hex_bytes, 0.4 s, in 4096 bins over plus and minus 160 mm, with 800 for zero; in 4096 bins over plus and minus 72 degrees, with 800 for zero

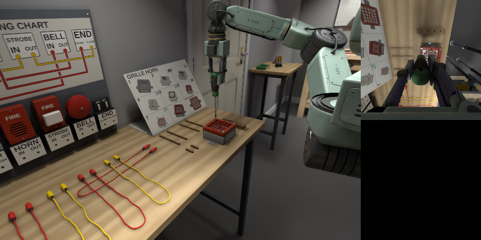R 135 213 807, 0 100 0, 76 0 -65, 31. Base. Camera 449, -3 44 90, 100 6 0

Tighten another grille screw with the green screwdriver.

7DE7FB7FC7FD7FF295D15800800800
